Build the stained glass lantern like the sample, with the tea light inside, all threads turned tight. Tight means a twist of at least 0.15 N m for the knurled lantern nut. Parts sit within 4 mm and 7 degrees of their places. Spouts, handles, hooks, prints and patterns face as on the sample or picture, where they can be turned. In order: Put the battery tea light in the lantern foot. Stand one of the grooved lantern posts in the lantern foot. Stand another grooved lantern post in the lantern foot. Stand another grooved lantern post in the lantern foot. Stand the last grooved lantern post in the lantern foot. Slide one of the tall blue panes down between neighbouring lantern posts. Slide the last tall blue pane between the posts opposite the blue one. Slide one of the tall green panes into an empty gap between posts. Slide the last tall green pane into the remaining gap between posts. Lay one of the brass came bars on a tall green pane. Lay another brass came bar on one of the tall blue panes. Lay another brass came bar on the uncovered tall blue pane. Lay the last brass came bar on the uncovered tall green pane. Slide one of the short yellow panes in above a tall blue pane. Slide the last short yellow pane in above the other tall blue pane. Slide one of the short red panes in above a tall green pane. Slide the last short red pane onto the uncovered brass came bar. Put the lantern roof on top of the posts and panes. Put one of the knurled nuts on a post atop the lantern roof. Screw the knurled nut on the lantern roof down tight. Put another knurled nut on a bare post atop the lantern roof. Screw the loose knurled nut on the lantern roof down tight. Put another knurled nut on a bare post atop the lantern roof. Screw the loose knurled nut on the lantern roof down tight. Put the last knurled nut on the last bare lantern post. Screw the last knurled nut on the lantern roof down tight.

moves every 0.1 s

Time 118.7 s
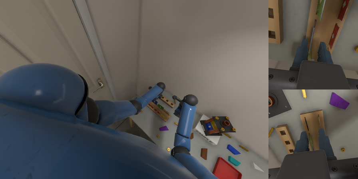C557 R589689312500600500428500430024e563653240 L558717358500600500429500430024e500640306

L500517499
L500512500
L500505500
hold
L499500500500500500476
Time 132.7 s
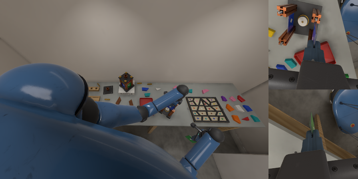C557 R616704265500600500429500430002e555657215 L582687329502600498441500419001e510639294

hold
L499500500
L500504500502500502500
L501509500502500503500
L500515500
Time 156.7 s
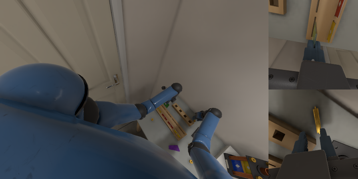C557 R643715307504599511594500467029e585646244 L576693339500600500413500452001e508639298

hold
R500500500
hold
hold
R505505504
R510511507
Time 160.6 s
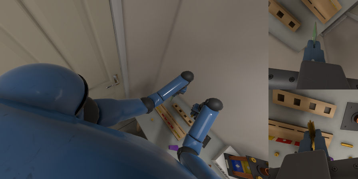C557 R617678306507599510581500441011e571652240 L585668344500600501412500548001e518628303

L505487502500514500500
L503490501500510500500
L501494501500506500500
hold
hold
hold
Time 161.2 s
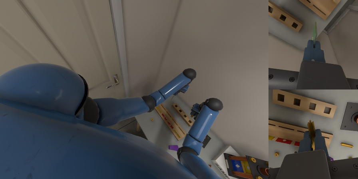C557 R617678306507599510581500441011e571652240 L586665345500600500419500559001e520626304

hold
hold
B498498496
B493493489
B487487481
B481481473
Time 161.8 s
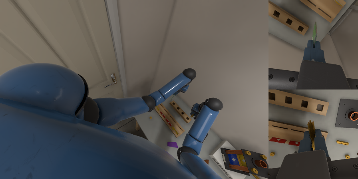C557 R617678305508599510581499441011e571652240 L587665344500600500419501559001e519626304

B476476466
B473473461
B470471456
B467468452
B465467450
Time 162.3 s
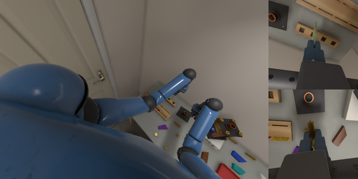C557 R617678306507599510581500441011e570652243 L586665344500600500419500559001e517626307

B464466448
B464466447
B465466449
B466468451
B469470455
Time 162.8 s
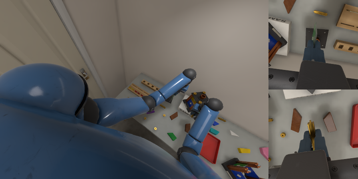C557 R616678307507599511581500441011e569652244 L586665345500600501419499559001e517626308

B473473459
B477477465
R499500502499500500500 B481481472
B486486479
B491491486
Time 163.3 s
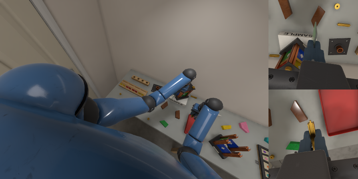C557 R617678307507599510581500441011e570652242 L586665345500600501419499559001e519626306

R498499502 B496496493
B501494493
B504485482
B505472468
B506461455
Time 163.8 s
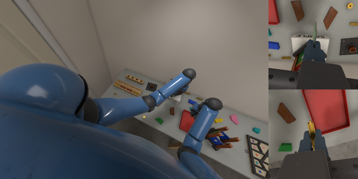C557 R618677305508599509581499441011e572651239 L588665344501600500419501559001e520626303

B507451444
B508445435
B508441431
B508441430
B508443432
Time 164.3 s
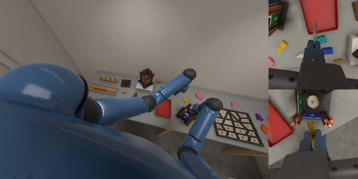C557 R616679306507599510581500441011e567652243 L586665344500600500419500559001e514626306

B507447436
B506452442
B506460451
B505470463
B504481477
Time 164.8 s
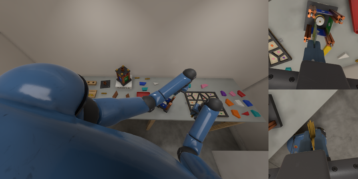C557 R616679307506599510581501441011e567652242 L585665345499600501419499559001e516626306

B502493491
hold
hold
hold
R502500499
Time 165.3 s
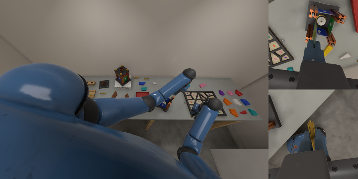C557 R617678306508599509581499441011e573652239 L587665344501600500419500559001e521626304

hold
hold
hold
hold
hold
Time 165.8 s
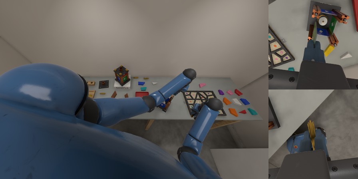C557 R617678306507599510581500441011e571652240 L586665345500600500419500559001e520626304

L494499504500499500500
L491500506
L494500504500499500500
L498499502
hold
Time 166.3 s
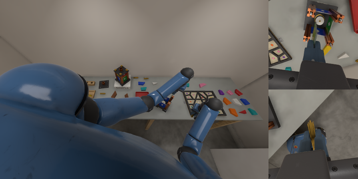C557 R617678306507599510581500441011e571652240 L584665347500600500418500558001e518627305

hold
L503502494501501499500
L507505488502502498500
L505509489504501498500
L502513494504500498500
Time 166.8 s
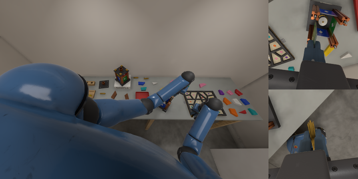C557 R617678306507599510581500441011e571652240 L586668343503600505419499559001e517629302

L501511498502500498500
L499508500
L499505500
L500503500
L500501499
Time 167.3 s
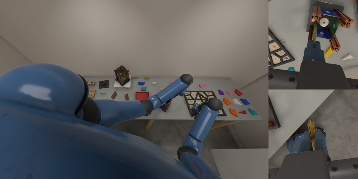C557 R617678306507599510581500441011e571652240 L586672343504600505419500559001e516631301

L499500498
L500502499498500501500
L501505501496500503500
L500503502
hold
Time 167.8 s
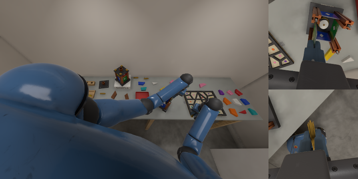C557 R617678306507599510581500441011e571652240 L586673343501600502419500559001e517629302

hold
L500499499
L500500499
L501504500499500501500
L501509501498500502500
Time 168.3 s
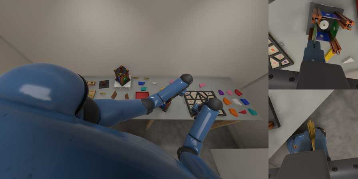C557 R617678306507599510581500441011e571652240 L586675343500600501419500559001e518629302

L501515501498500501500
L500521500
L499530499
L499537500
L500540500
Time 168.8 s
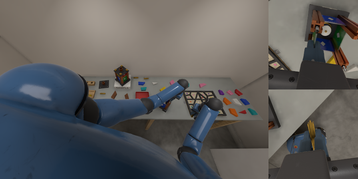C557 R617678306507599510581500441011e571652240 L586691343500600500419500559001e518629303

L500538500
L500529500
L500520500
L500513499
L500508499
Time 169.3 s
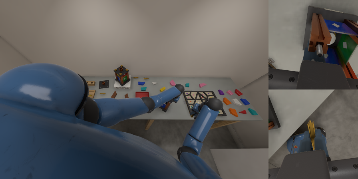C557 R617678306507599510581500441011e571652240 L586704343500600500419500559001e519627304

hold
hold
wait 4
L501499500
hold
hold
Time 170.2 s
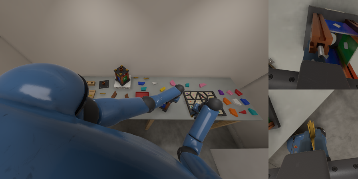C557 R617678306507599510581500441011e571652240 L587704343500600500419500559001e520626304

L500500499
L500500499500500500512
hold
hold
hold
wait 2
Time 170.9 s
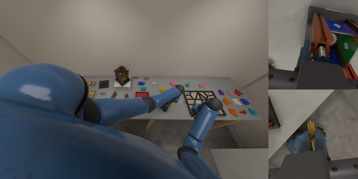C557 R617678306507599510581500441011e571652240 L587704343500600500419500559013e520626304

hold
L499500500
hold
hold
hold
L500488500
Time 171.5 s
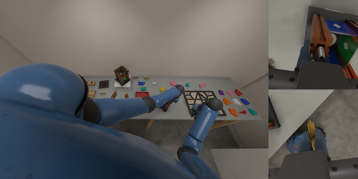C557 R617678306507599510581500441011e571652240 L587704343500600500419500559013e520626304

L500474500
L500461500
L499453499
L497451500500498500500
L494455503500495500503
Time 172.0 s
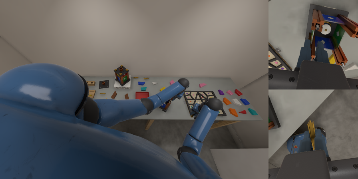C557 R617678306507599510581500441011e571652240 L586683343501600500419500558013e517629303

L486470508500489501500
L478486512499484501500
L473496514499482500500
R498499502 L472499513500482500500
R492500509 L471501512500481501500
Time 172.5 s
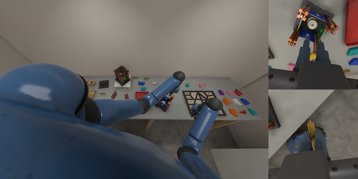C557 R616678307507599510581500441011e571651240 L575675349500600500406500533016e511634304

R484500518 L471501511500481501503
R475501529 L471502510500482500500
R469501538 L471504509500482500500
R466501541 L471507507500482500500
R465501542 L472511504500482500503
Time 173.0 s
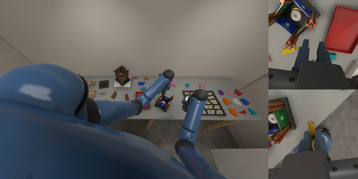C557 R603679323507599509581499441011e569649249 L559677355500600500400500498019e501640304

R465502541 L475516498500482501500
R467501539 L478520494500482501500
R474500532 L481522490500482500500
R481500523 L485522487500482500503
R490500512501500499500 L487523485500481500500
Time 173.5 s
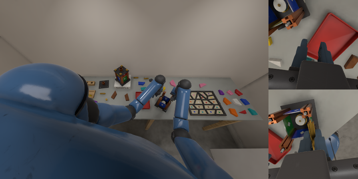C557 R587680343507599509581500441011e565642262 L547688351500600500407500463025e491647297

L489523483500481500500
R500499499 L492522480500482500500
R500499499 L494521480500483500500
L496517484500486500500
L497512488500490500503
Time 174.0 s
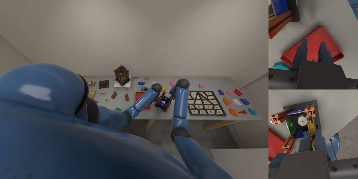C557 R586680344508599510581499441011e564642262 L543699342500600500424500435025e483652289

L498506494500495500500
L500502498
hold
hold
hold
hold
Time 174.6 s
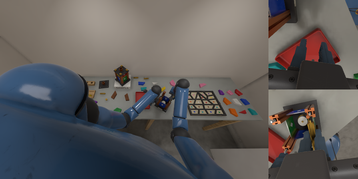C557 R586680343508599510581499441011e564642262 L542701340500600500427500432028e482653288

hold
hold
R501499499
hold
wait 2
R500504500497500502500
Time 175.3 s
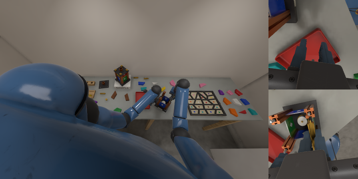C557 R587680343508599509581499441011e564642262 L542701340500600500427500432028e482653288

R500508500494500504500
R499510499494500505500
R499512498494500504500
R500510499
R500507499499500501500
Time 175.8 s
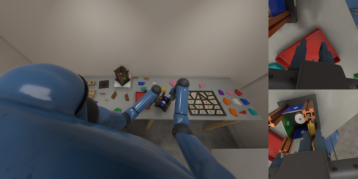C557 R586686343501600500581499441011e566639266 L542701340500600500427500432028e482653288

R499505499
R500503500
R501502501
R502501502501500500500
R501504502503500498500
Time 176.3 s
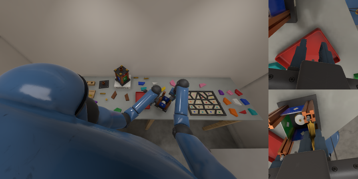C557 R587688343501600501581500441011e567639266 L542701340500600500427500432028e482653288

R500506500505500496500
R501504500504500496500
hold
hold
R500503500503501499500
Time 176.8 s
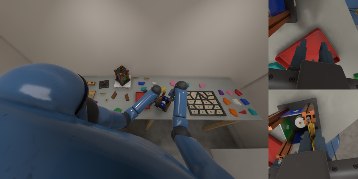C557 R587689343506600506581499441011e565642263 L542701340500600500427500432028e483653288

R500507500505500497500
R500513499
R500518499501500499500
R500519500
R500518500
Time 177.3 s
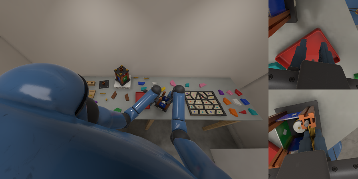C557 R587698343508599510581499441011e564644260 L542701340500600500427500432028e482653288

R500513500
R500508499
R500504499
hold
hold
R500501500500500500510
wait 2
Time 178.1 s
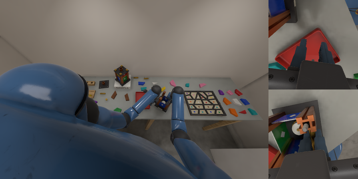C557 R587701344508599510581499441011e564644260 L542701340500600500427500432028e483653288

hold
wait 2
R500499500
hold
hold
R500489500
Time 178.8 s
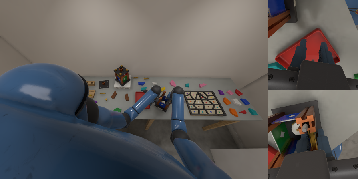C557 R587701343508599510581499441021e564644260 L542701340500600500427500432028e482653288

R500476500
R500463500
R501454499 L500500499
R507454493 L501505493
R515460486 L502511486
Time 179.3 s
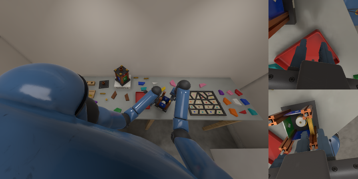C557 R589679341508599510581500441021e565643261 L543703338500600500427500432028e482653287

R526476476 L504517477
R534491468 L507520472500499500500
R538498464 L506518475
R539500464 L504513482
R537501465 L501507491
